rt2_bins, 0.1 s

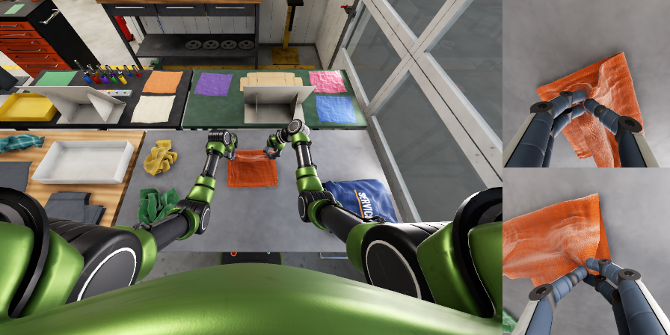R 602 -108 942, -5 12 -99, -16 -98 -11, 0, tips 0 -7 144, 12 7 146, -12 1 146. L 619 106 917, -5 0 -100, 89 -46 -4, 0, tips 0 6 145, 12 -9 147, -12 -9 147. Base. Head 0 62. Camera 100 0 1757, 47 0 -88, 0 -100 0

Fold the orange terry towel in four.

0 122 128 124 127 129 129 255 128 128 128 128 128 128 128 128 128 122 128 125 128 129 128 255 128 128 128 128 128 128 128 128 128 128 128 128 128 128
